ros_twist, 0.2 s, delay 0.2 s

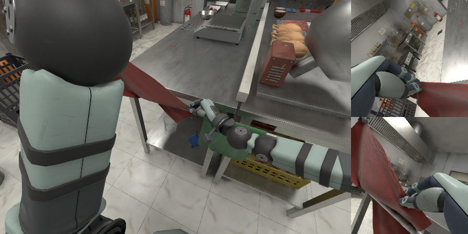R 526 161 898, 15 80 -57, 64 36 67, 0, tips 16 40 105, 20 51 108, 3 38 106, -10 39 103. L 497 496 1104, 30 20 -93, -74 -57 -36, 0, tips 17 -33 105, 18 -44 106, 3 -36 104, -10 -38 102. Camera 127 35 1298, 62 29 -73, 43 -90 0

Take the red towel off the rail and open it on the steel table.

right_twist: {linear: {x: 0.000, y: 0.000, z: 0.000}, angular: {x: 0.00, y: 0.00, z: 0.00}}
right_gripper: {position: 0.000}
right_thumb: {thumb_x: 0.000, thumb_y: 0.000, thumb_z: 0.000}
right_index: {index_x: 0.000, index_y: 0.000, index_z: 0.000}
right_middle: {middle_x: 0.000, middle_y: 0.000, middle_z: 0.000}
right_ring: {ring_x: 0.000, ring_y: 0.000, ring_z: 0.000}
left_twist: {linear: {x: 0.000, y: 0.000, z: 0.000}, angular: {x: 0.00, y: 0.00, z: 0.00}}
left_gripper: {position: 0.000}
left_thumb: {thumb_x: 0.000, thumb_y: 0.000, thumb_z: 0.000}
left_index: {index_x: 0.000, index_y: 0.000, index_z: 0.000}
left_middle: {middle_x: 0.000, middle_y: 0.000, middle_z: 0.000}
left_ring: {ring_x: 0.000, ring_y: 0.000, ring_z: 0.000}
